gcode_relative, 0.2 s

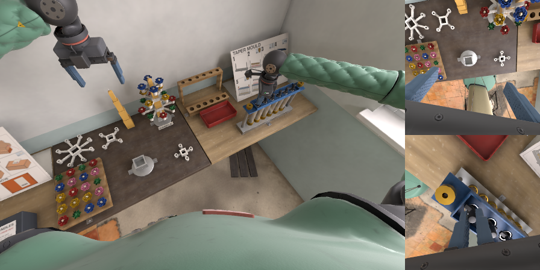R 673 -347 216, 1 0 -100, 97 -26 1, 12. L 588 251 471, 0 0 -100, 0 -100 0, 110. Base. Camera 132 -9 841, 52 -6 -85, -12 -99 0

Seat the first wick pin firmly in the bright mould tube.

T1 G91 G1 X-0.2 Y0.0 Z-1.0 A0.0 B0.0 C0.0 S0.0
